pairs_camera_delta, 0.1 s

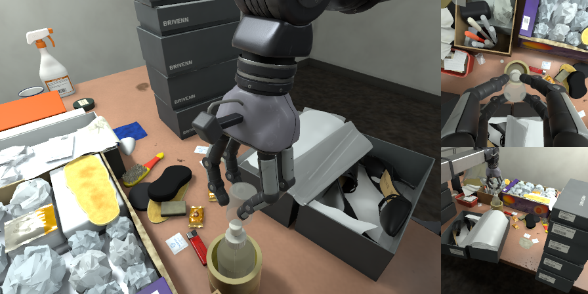R 30 66 346, -10 87 48, -74 -39 55, 16, tips 19 -15 146, 18 16 146, -18 17 146, -18 -15 146. Camera 494, -4 -79 -61

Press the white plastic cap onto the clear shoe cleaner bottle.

position x=+0 y=+0 z=+0 rotation rx=+0.0 ry=+0.0 rz=+0.0 grip=-15 thumb thumb_x=+0 thumb_y=+6 thumb_z=-3 index index_x=+0 index_y=-10 index_z=-4 middle middle_x=+0 middle_y=-9 middle_z=-4 ring ring_x=+0 ring_y=+9 ring_z=-4
